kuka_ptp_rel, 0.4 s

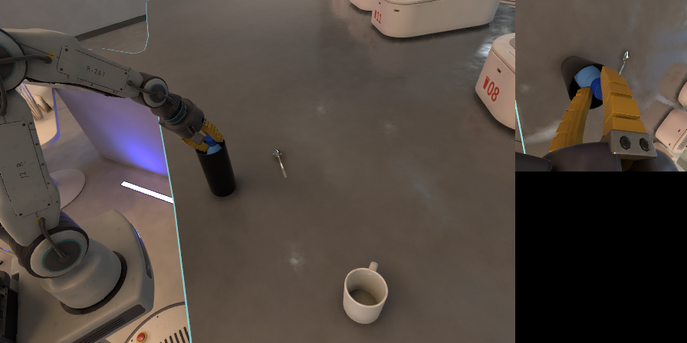R joints -22 12 123 17 -83, 461 159 192, 44 17 -88, 86 21 47, 31. Torso joints 542. Camera 301 -509 686, 28 67 -69, 85 -50 -14

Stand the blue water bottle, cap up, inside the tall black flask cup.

PTP_REL {A1 -0.08, A2 0.08, A3 -0.14, A4 0.18, A5 0.04}
GRIP(45.7)
